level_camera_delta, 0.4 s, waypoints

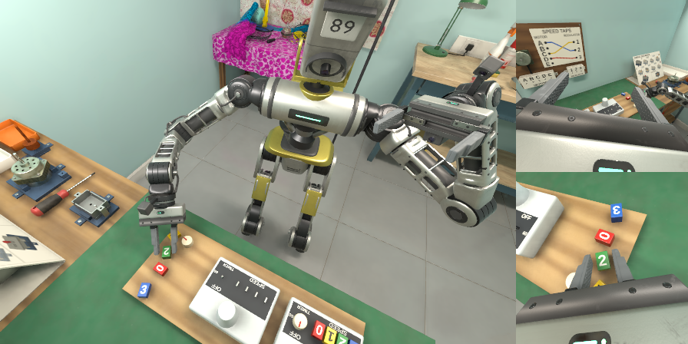R -206 639 262, 9 70 -71, -99 0 -13, 35. L 275 234 295, -82 7 -56, -53 25 81, 110. Base. Camera 678, 6 75 66, 100 -8 0

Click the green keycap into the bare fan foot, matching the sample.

R501502499 L500500500
